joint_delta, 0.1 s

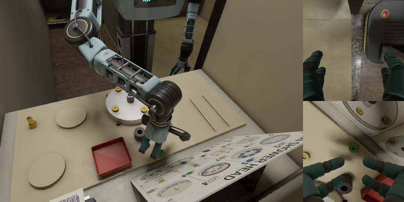R joints 63 24 -65 58 63 -87 80, 584 -194 849, 0 1 -100, 64 -77 0, 28, tips 19 -22 109, 19 22 109, -19 22 109, -19 -23 109. L joints -61 32 -14 98 5 -32 120, 0 310 578, 0 0 -100, 0 -100 0, 112, tips 19 66 131, 19 -66 131, -19 -66 131, -19 66 131. Torso joints 721. Base. Camera 818 -359 1358, -60 33 -73, 41 91 8

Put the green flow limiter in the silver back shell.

R494482496467494520489501t500499500i500500500m500499500r500501500 B500500500
